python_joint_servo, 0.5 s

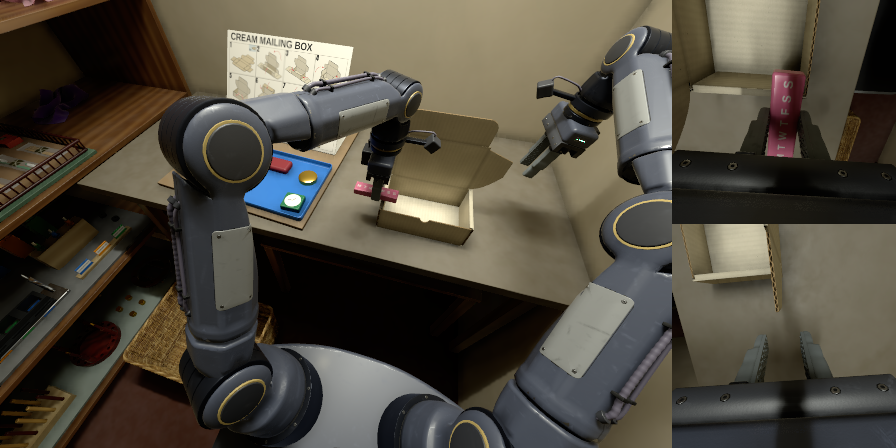R joints 3 46 13 29 -19 106 -89, 605 -269 168, -1 19 -98, 100 -1 -1, 34. L joints -28 36 0 73 -18 81 -60, 499 47 107, 0 1 -100, -100 4 0, 29. Torso joints 359. Base. Head 16 52. Camera 46 20 546, 59 17 -79, 28 -96 0
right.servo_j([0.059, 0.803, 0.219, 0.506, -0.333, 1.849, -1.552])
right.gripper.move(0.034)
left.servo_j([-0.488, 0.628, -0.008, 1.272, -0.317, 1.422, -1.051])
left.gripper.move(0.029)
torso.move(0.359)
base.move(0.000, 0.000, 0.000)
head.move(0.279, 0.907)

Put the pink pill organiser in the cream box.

left.servo_j([-0.569, 0.858, 0.010, 1.077, -0.310, 1.403, -0.934])
left.gripper.move(0.024)
